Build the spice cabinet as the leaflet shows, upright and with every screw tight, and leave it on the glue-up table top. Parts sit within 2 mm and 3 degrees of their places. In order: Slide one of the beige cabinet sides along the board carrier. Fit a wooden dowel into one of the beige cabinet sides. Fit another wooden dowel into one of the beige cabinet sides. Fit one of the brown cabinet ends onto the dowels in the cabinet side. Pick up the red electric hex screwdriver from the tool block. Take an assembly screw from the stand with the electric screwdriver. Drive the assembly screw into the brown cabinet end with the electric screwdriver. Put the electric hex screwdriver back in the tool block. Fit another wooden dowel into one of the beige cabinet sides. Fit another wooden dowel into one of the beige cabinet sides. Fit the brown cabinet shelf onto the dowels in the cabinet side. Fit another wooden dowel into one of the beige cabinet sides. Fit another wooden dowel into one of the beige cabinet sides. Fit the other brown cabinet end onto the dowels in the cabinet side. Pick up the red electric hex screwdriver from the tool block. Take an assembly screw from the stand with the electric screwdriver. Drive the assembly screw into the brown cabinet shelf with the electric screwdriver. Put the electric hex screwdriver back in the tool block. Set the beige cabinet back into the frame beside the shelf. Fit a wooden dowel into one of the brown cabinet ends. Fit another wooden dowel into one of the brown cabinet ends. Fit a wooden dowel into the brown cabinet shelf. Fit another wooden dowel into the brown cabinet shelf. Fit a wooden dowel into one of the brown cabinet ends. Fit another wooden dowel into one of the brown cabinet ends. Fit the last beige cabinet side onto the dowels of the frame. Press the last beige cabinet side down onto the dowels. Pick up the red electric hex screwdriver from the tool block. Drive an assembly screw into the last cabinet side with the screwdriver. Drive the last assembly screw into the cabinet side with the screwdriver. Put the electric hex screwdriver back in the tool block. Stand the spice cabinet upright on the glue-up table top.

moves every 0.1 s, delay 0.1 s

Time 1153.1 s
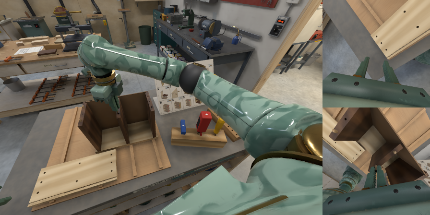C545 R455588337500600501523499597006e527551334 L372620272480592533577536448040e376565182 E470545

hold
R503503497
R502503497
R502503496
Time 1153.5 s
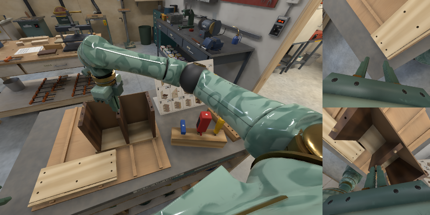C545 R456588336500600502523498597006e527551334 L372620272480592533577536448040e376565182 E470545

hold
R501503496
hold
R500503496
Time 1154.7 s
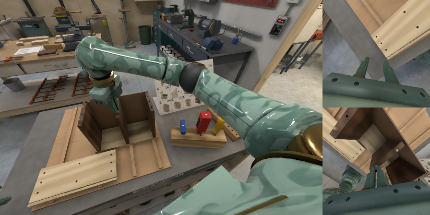C545 R455588335501600502523498597006e526550334 L372620272479592533577536448040e376565182 E470545

R497503495
R496503495
R495503494
R494502494
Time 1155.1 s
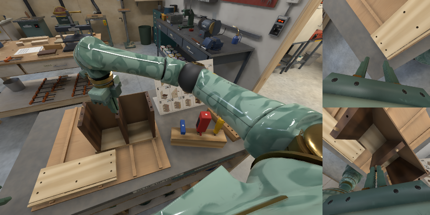C545 R455588335501600502523497597006e525550334 L372620272479592533577536448040e376565182 E470545

R495503496
R497503499
R498503501
R498503502
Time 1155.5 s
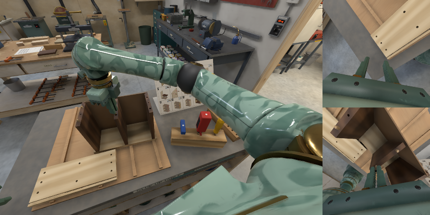C545 R454588334501600501523498597006e524550334 L372620272479592533577536448040e376565182 E470545

R498503503
R498503504
R499503504
R499503504
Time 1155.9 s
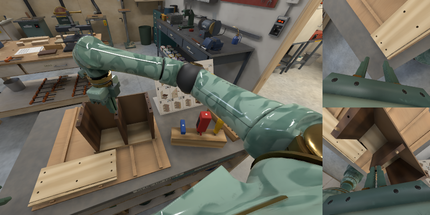C545 R453588335501600500522499597006e524550334 L372620272479592533577536448040e376565182 E470545

R499503504
R500503504
R500503504
R499503503
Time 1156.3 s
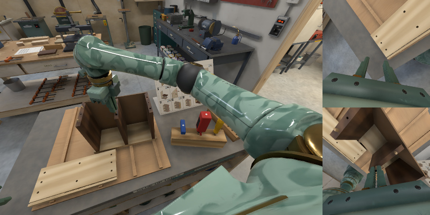C545 R453588336500600500523499597006e524551334 L372620272479592533577536448040e376565182 E470545

R500503503
R500503504
hold
R501503503
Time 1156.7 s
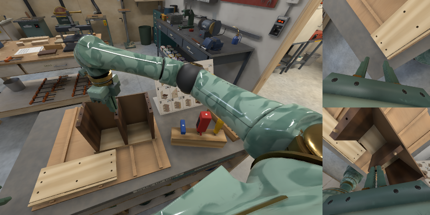C545 R453588336500600500523500597006e524551334 L372620272479592533577536448040e376565182 E470545

hold
R501503503
R502503504
hold
R503503503
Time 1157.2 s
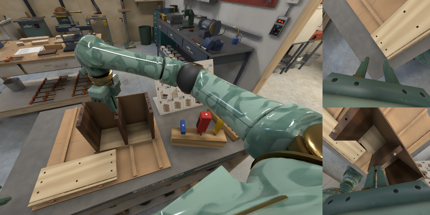C545 R453588337500600501522499597006e524551334 L372620272480592533577536448040e376565182 E470545

hold
R503503503
R503503502
R504504502
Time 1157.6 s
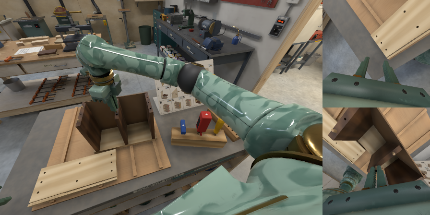C545 R454588337500600501522499597006e525551334 L372620272480592533577536448040e376565182 E470545

hold
R504503501
R504503501
R504503501
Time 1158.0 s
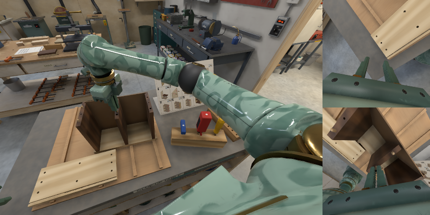C545 R455588337500600501523499597006e526551334 L372620272480592533577536448040e376565182 E470545

R504503500
R503503499
R503503498
hold
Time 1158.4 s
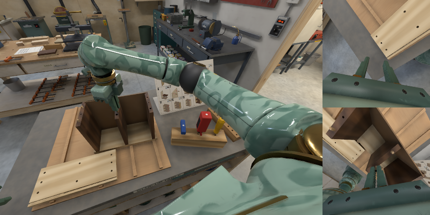C545 R455588337500600501523499597006e527551334 L372620272480592533577536448040e376565182 E470545

R504503498
hold
R502503497
R502503497
